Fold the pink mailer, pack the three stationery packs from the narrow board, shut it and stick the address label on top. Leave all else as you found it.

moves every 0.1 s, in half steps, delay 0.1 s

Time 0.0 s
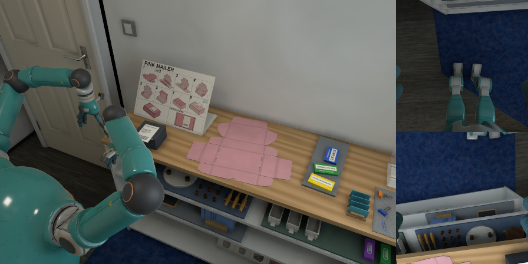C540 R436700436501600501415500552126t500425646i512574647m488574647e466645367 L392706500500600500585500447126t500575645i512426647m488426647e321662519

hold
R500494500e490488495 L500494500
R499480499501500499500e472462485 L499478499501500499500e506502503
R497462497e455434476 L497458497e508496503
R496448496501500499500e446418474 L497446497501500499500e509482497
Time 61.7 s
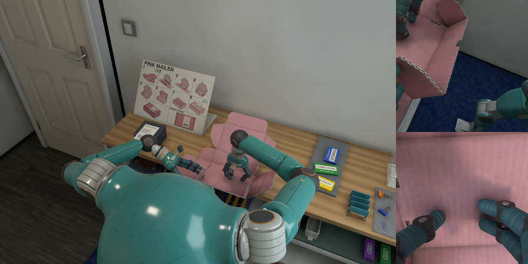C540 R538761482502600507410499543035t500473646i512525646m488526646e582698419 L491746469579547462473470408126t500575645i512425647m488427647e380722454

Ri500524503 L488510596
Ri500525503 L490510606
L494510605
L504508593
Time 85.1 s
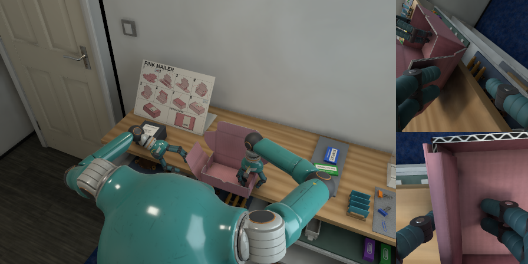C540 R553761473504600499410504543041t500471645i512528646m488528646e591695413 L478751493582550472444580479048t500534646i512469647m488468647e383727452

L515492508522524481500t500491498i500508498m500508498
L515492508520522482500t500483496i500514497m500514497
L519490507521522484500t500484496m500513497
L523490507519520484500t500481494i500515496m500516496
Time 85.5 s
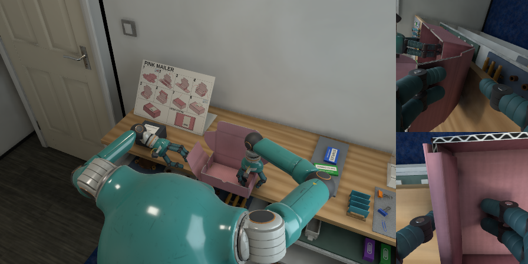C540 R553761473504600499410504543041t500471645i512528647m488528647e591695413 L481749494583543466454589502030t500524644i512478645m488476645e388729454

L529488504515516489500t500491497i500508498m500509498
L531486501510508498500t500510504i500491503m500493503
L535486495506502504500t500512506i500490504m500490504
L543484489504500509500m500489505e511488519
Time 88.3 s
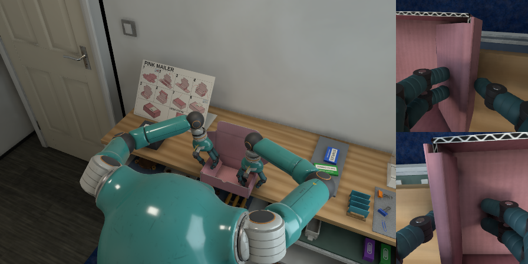C540 R553761473504600499410504543041t500471645i512528647m488528647e591695413 L509753493521597491412523542026t500522645i512479646m488479646e425710480

Rm500513502 L503526501517500536500
L501522502513500527500t500498500i500502500m500502500
Ri500509502 L497512504506500513500t500494498i500505498m500505498
Ri500507502m500508502 L495506503502500504500m500505498
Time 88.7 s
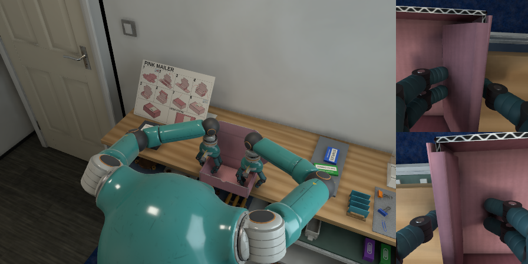C540 R552761474504600499410504543044t500471645i512532647m488531647e591695413 L509758493499600501410499543028t500523645i512478647m488477647e436707481

Ri500505502m500506502 L493506503501500502500t500493498i500506498m500506498
Ri500504502m500505502 L494504505i500506499m500506499
Ri500503502m500504502 L492502506497500499500t500495499i500507499
Ri500502501m500503501 L489502505t500495498i500508498m500508498
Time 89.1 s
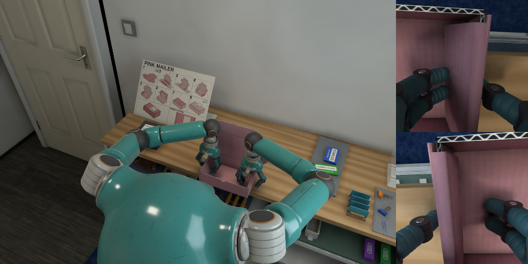C540 R552761474503600499410503543045t500471645i512533647m488533647e591695413 L508759494496600503410495543022t500519644i512479646m488479646e436707481

Ri500501501m500502501 L493502503499500498500t500494498i500509497m500509497
Ri500501501m500502501 Lt500494498i500511497m500510497
Ri500500501m500501501 Lt500493498m500511497
Ri500499501m500500501 Li500512497
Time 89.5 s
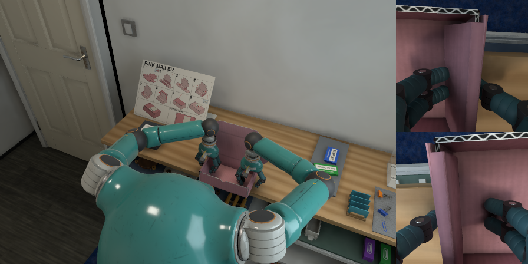C540 R552761474503600499410503543044t500471645i512532647m488532647e591695413 L508758494497600502410497543020t500517644i512479646m488479646e435707481

Ri500499501m500500501 Lt500492497i500513496m500512496
Ri500498501m500499501 Lt500491497m500513496
Lt500491496i500514495
Ri500498500m500499500 L494506505t500490496m500514495
Ri500497500m500498500 L494514505497500499500t500489496i500515495
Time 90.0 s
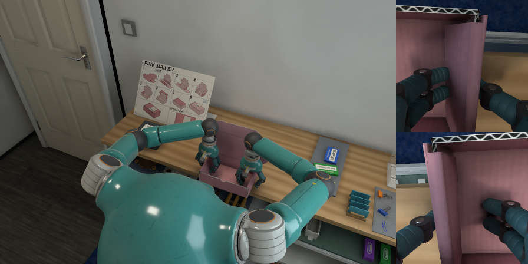C540 R551761474503600499410503543043t500471645i512531647m488531647e591695413 L508758494498600502410497543020t500516644i512480646m488480646e435707481

L494520505496500497500t500489495m500515495
Ri500497500 L494528505t500488495i500516495
Ri500496500m500497500 L493530503499498498500
Lt500485493i500515495
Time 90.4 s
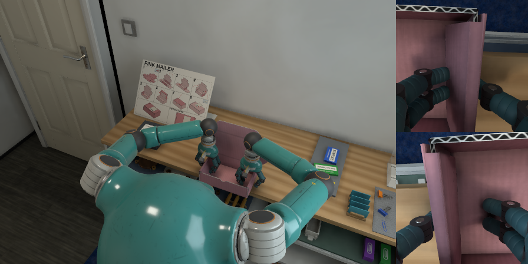C540 R551761474503600500410503543043t500471645i512530647m488530647e591695413 L508759494500600500410500543019t500516643i512480646m488480646e434708481

hold
Ri500496501m500497501 Lt500483493i500516495m500515495
Ri500496501m500497501
Lt500482493i500517495m500517495
Ri500495500m500496500
Lt500485494i500514496m500514496
L494524505t500487495i500513497m500513497
L494522505t500488496i500512497m500512497
Lt500489497i500511498m500511498
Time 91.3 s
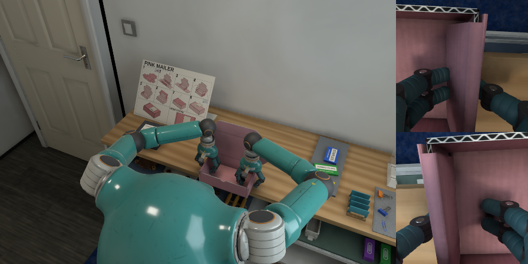C540 R551761474503600500410502543041t500471645i512529646m488529647e591695413 L508759494502600500410502543019t500516643i512481645m488481645e433709481

Lt500490497i500510498m500510498
hold
Ri500495501m500496501 Lt500491497
Lm500509498
Li500509498
Ri500498501
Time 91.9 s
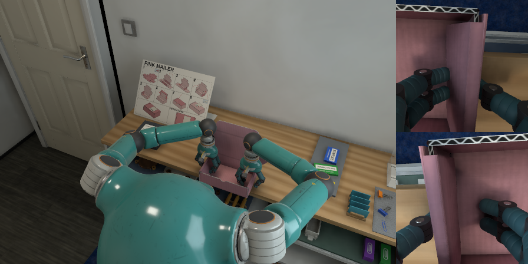C540 R551761474503600500410503543039t500471645i512527646m488527646e591695413 L508759494502600500410501543019t500517644i512481645m488481645e433708481

Rm500499501
Ri500500501 L495516504t500485494i500514496m500514496
Ri500501500m500500501 L499504503t500482492i500517495m500516495
Rm500501500 L502498504m500517495
Ri500502501 L500498504499500503500t500482492
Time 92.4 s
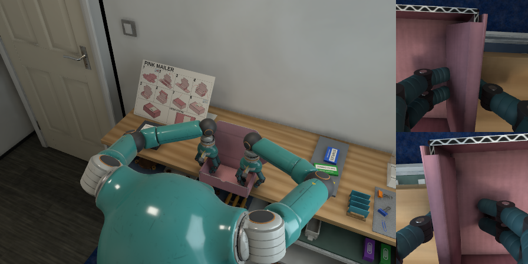C540 R551761474503600499410503543038t500471645i512525646m488526647e591695413 L508759494501600500410501543019t500516644i512481645m488481645e433708481

Ri500503501m500502501 L499496503t500481492
L499496503
Ri500503501m500502501 L499498503t500482491i500514495m500513495
Ri500504501m500503501 L498502501
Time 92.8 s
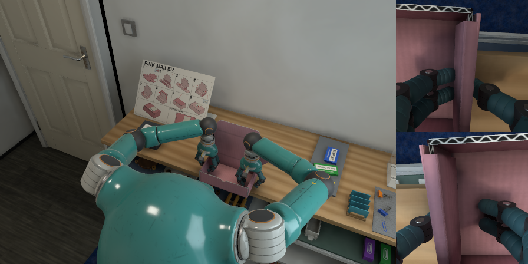C540 R551761474504600499410504543038t500471645i512526646m488526646e591695413 L507758494500600500410500543008t500512643i512487644m488487645e433708481

Ri500504502m500503502 Lt500484492i500511496m500511496
Ri500505502m500503502
Rm500503502 Li500512496m500512496
Ri500505502m500504502
Ri500506502
hold
Rm500504502
